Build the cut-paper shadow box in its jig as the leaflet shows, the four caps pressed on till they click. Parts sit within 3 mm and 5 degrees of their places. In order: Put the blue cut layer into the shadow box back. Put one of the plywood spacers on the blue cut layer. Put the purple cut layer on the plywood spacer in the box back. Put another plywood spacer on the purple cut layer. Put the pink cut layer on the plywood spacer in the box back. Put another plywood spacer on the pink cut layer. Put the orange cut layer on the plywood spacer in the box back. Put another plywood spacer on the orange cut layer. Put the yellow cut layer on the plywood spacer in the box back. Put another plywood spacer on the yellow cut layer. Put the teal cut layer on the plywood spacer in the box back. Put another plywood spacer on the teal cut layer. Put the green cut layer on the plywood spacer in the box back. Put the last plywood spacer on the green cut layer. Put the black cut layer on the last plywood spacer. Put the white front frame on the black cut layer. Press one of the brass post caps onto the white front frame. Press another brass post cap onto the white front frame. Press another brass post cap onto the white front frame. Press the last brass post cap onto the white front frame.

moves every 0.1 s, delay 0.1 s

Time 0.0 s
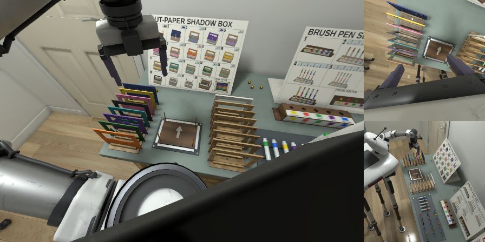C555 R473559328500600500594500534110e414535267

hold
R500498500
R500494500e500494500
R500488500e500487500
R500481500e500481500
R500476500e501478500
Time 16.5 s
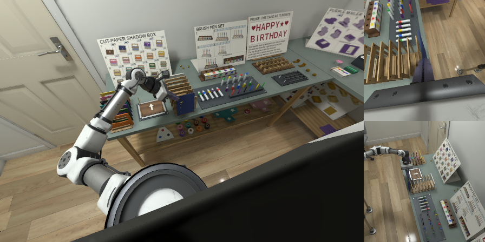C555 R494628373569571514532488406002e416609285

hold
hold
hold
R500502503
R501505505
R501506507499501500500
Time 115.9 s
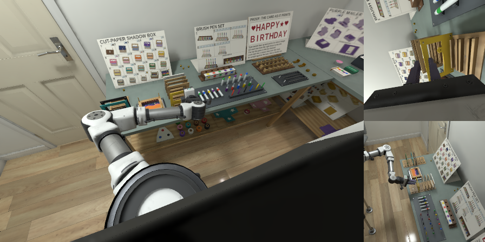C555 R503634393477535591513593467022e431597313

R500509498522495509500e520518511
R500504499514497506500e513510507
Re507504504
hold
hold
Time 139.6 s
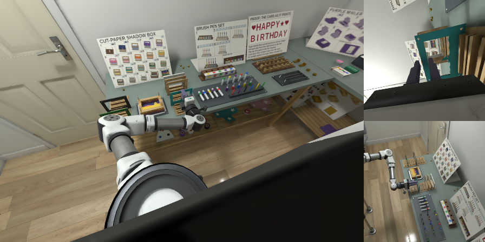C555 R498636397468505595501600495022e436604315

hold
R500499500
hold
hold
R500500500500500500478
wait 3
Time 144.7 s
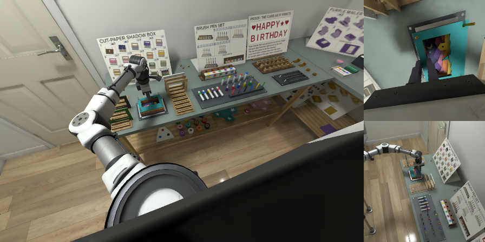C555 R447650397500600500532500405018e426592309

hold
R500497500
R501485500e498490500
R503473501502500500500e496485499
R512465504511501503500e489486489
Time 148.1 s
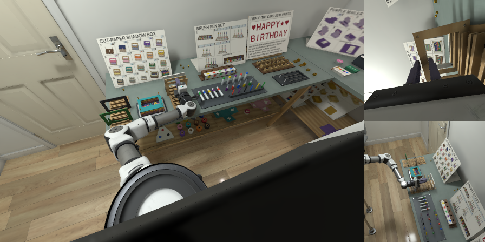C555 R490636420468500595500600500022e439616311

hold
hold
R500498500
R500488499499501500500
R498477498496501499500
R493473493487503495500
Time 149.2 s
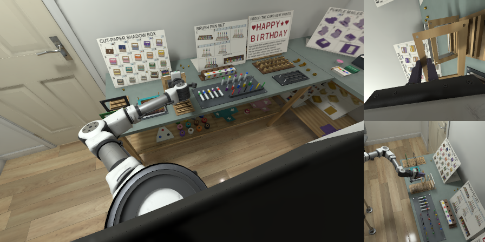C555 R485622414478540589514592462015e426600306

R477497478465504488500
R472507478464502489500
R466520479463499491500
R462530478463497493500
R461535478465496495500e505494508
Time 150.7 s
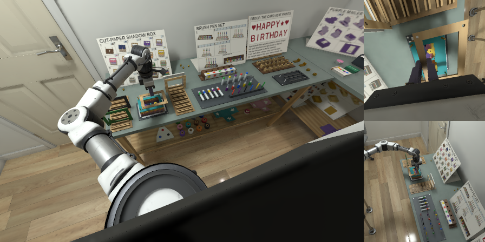C555 R454637393500600500532500405015e424586308

R484509511
R490509507
R496510503
R499511501
R500513500e500503499
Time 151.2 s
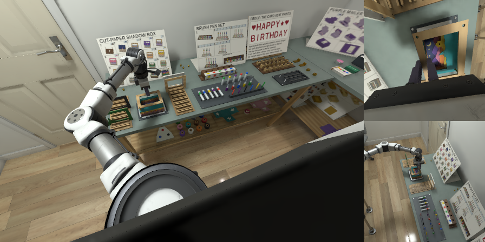C555 R448642397501600500532499405015e425588309

R500516500
R500517500
R500513499
hold
hold
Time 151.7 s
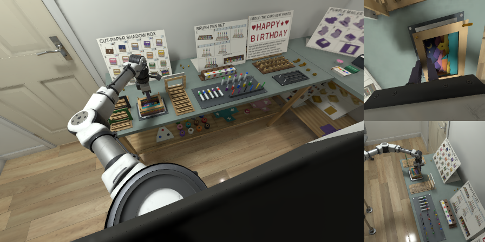C555 R448649397501600500532500405015e426591309

hold
R500501500500500500510
R500501500500500500507
hold
hold
R500498501
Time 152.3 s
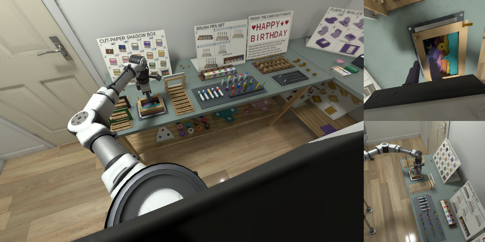C555 R448650397500600500532500405025e426591309

R500485500501500500500
R498472497503499502500
R491468485510496507500
R484471473517492513500e466487455
R479475463523490517500e462489441
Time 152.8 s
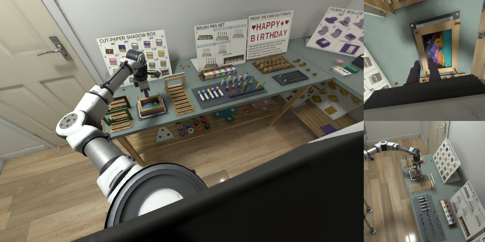C555 R445640393494599509535511407022e422588305

R478478459526489519500e467492438
R478481457527488520500e474496440
R478481457526488520500
R478480456526489520500
R477481457527490520500
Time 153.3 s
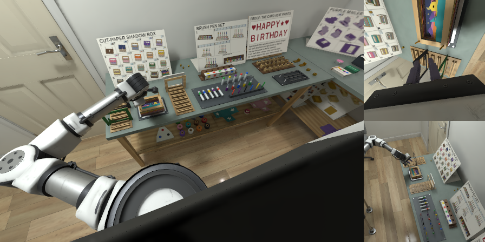C555 R434629372456577546539562432022e407584275

R475487460529494519500
R474495466530500517500e497512432
R475506475529509514500e504515423
R476514484527516513500e512519423
R479522492524521511500e518524430
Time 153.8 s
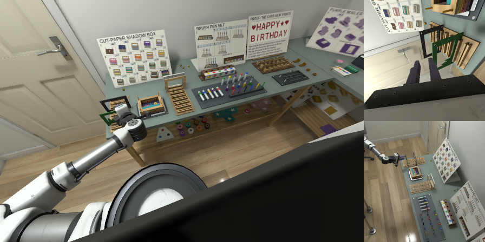C555 R422626355441531575517595474022e404589243

R482526497520523509500e526536438
R486525498514520507500e531546450
R490520498509514505500e529543466
R494511499504508503500e517524484
R497505500
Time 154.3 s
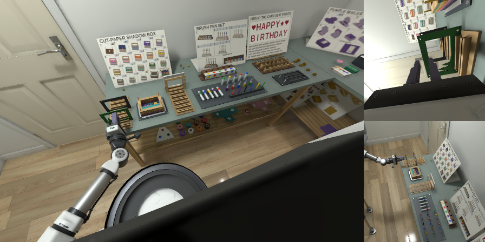C555 R415636353466501594501600500022e417607215

hold
hold
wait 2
R494499507
R489498514499500500500
R487498517
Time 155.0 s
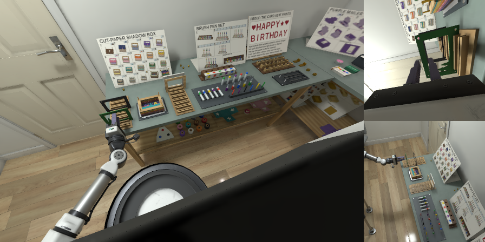C555 R414637354468500595500600500022e418609214

R488499515499500500500
R492499510
hold
hold
hold
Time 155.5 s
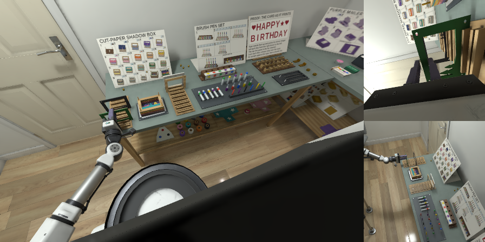C555 R409636360468502595500600499022e415608220

R500500500500500500478
hold
hold
hold
hold
hold
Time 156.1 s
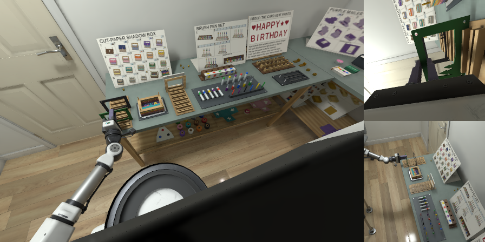C555 R409636360468502595500600499015e415608220

R501494500
R501482500499499499500
R504474502494495499500
R509474504487488498500
R514478507481483497500
R516480507476479497500
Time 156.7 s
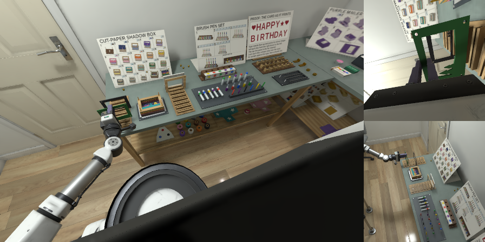C555 R411628361461510592503600491015e409594225

R517480506473478496500
R519481506471478495500e497449579
R521484509470479494500
R526492515469485490500
R531502522468492485500
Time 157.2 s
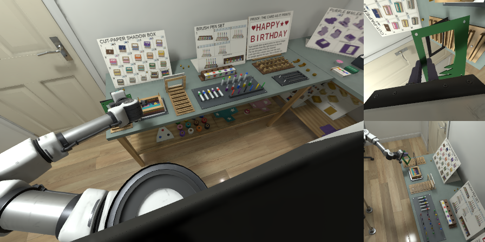C555 R419619364435549558520585451015e404568260

R535513529471500479500
R539522533475507475500
R541528534478511473500
R542529534479513473500
R541529532481512473500
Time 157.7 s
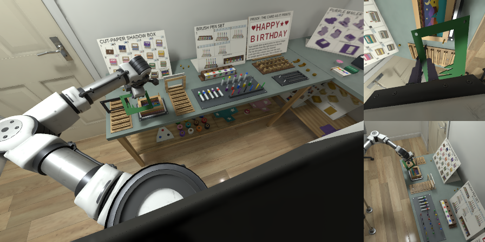C555 R437626378461589524540540418015e411570288

R537527528483511476500
R528521520487508482500e521516531
R519513513492506488500
R509505507496503494500
R503501502499501498500
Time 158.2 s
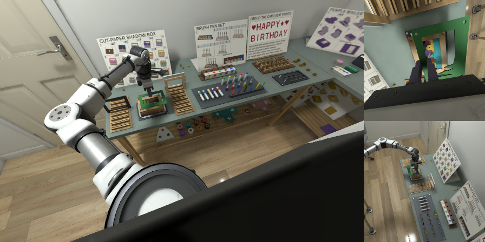C555 R453637391498600501533501406015e422579306

hold
hold
R490506507
R481511513
R480513513
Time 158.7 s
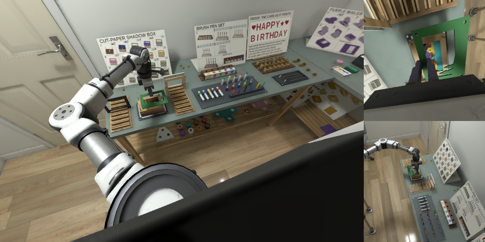C555 R453638392500600500532500405015e423580307

R485512510
R492511505
R497512502
R500515500
R500517500
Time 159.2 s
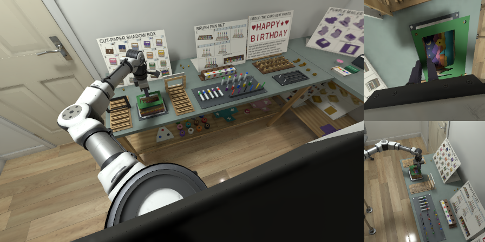C555 R446644397500600500532500405015e424584309

R500512500
hold
hold
R500500500500500500510
R500501500500500500507
hold
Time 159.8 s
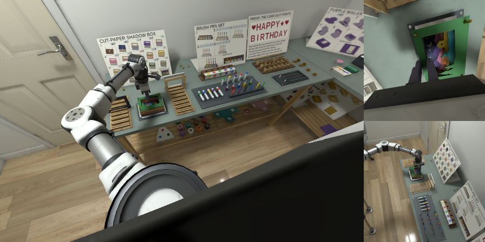C555 R446648397500600500532500405015e425586309

hold
R500497500
R501486500501500500500e498490500
R504474502503500501500e496484497
R514468507513501504500
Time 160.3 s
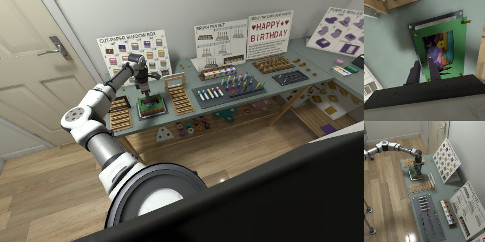C555 R447645397500600501532501405022e424583308

R526469512523503506500
R534472515530503508500
R538475516532503509500
R540476516534504509500e493499490
R540477516534504509500
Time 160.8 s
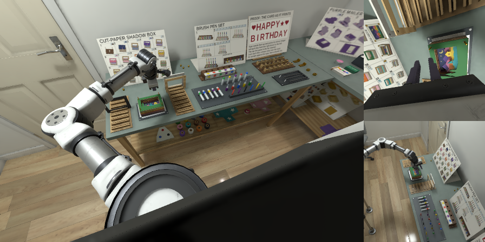C555 R459632403489592539526540412022e419581302

R539481516534503509500
R537487517534502509500
R534498519534499509500
R530509520534497509500
R527522521533495509500e531551519
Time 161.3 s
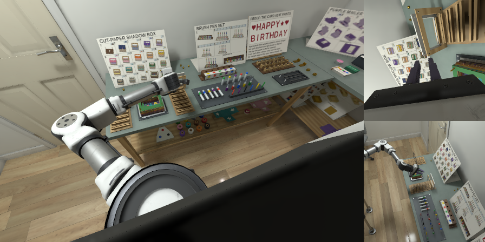C555 R478624412480551584512586450022e421589304

R522530520531494509500e537550520
R516528520525494508500e536540518
R509521520518495506500e531528515
R500510521510497503500e520512511
R495505520e511503508
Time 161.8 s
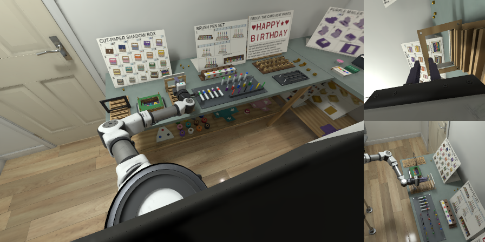C555 R489636423469502595501600499022e439611314

R494501513e504499504
hold
hold
R500500500
hold
R500500502
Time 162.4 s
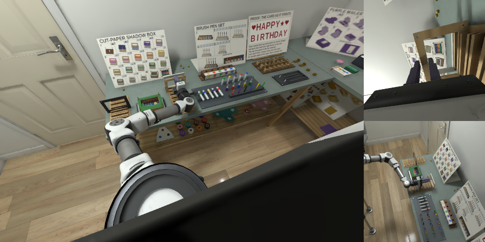C555 R488636427468500595501600500022e440611315

R499499502501500501500
hold
hold
hold
R500501500499500500478
hold
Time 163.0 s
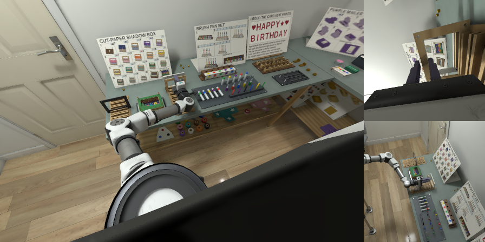C555 R488636428468499595500600501022e441611316

R500500501500500500500
hold
hold
hold
R500493499
R499482498499500499500
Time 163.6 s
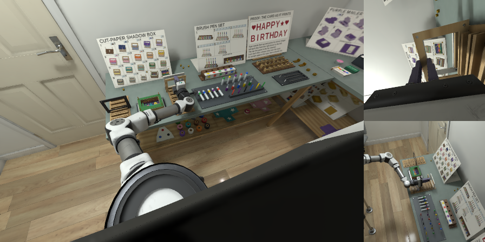C555 R488636428468500595500600500015e441611316

R496474495493500496500
R492473488483501492500e477474492
R487474481475502488500e471466488
R485475477470502485500e471461487
R485479474467502484500
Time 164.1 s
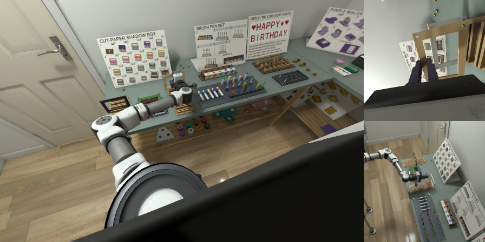C555 R484624422471528592512596475015e429598311

R484483473466503484500
R481491472466503486500
R476501472465502487500
R471514472464501489500
R466526471463501491500
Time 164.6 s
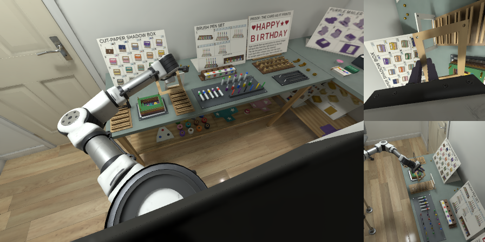C555 R475619410485576564530565430015e423586307

R464533470464502492500e499497499
R465536471467502494500
R470531475473502495500
R479523481480501497500
R487513489488501499500
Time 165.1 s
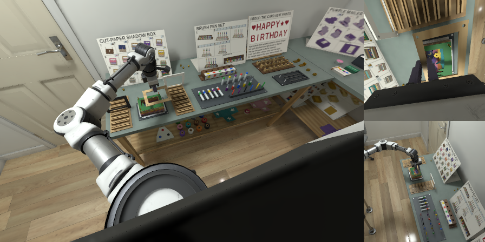C555 R459634395499599511533511406015e422585306

R494506495494500500500
hold
hold
hold
R491504507
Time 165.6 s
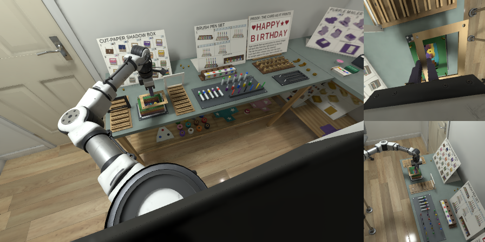C555 R455637392500600500533500405015e423586308

R481509514
R480511514
R486511510501501500500
R493510505
R497512502e500501500
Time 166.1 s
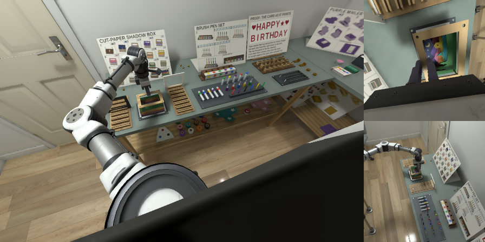C555 R448641396500600500532500405015e425587309

R500515500e500502500
R500517500e501507500
R500512500
hold
hold
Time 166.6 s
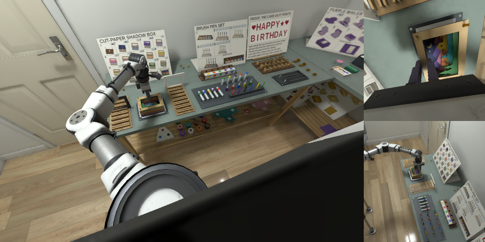C555 R448648397500600500532500405015e426590309

hold
R500500500500500500510
R500500500500500500507
hold
hold
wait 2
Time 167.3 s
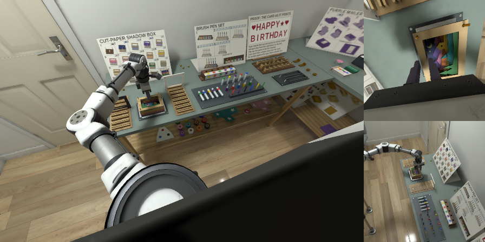C555 R448648397500600500532500405022e426590309

R499493499501500500500
R498479498502499501500
R490470494508498505500
R479470487518496511500
R468473480526495516500e462492443
R465475476529494518500e464493436
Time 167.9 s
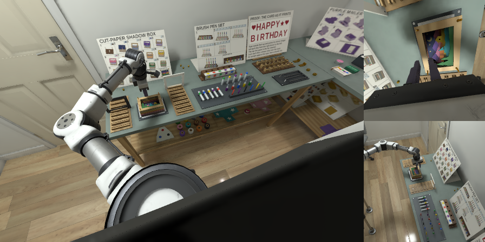C555 R443638394492599512534514407022e419586302

R465477475530494519500
R465478475531494519500
R465482477532496518500
R465487479533498516500
R467497483533502514500e501542432
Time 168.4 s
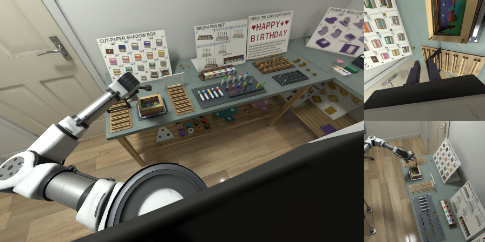C555 R424626381458566562525574438022e405591262

R468507487534506512500e512554430
R470517492533509511500
R473525495531512509500
R480527497525512508500
R486523497518509506500
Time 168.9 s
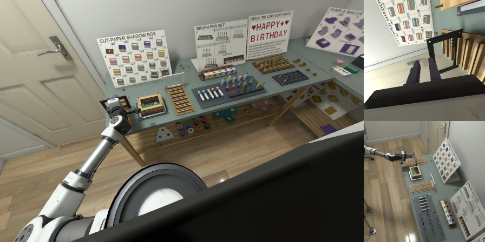C555 R411630377460518590507598483022e414616236

R492515499510506503500
R496508499
hold
hold
hold
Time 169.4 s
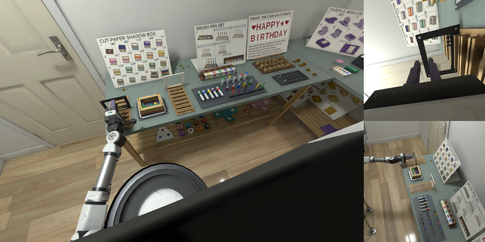C555 R407637376468501595501600500022e429635230

R494500508
R489500514
R488500517
R489500515
R493500509
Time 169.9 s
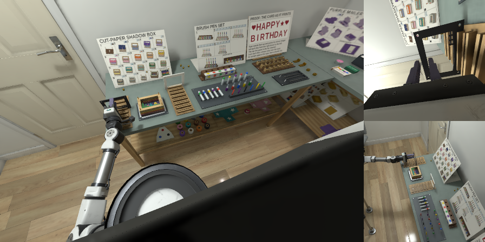C555 R404637380468501595501600499022e427634234

hold
hold
hold
R500500500500500501478
hold
hold
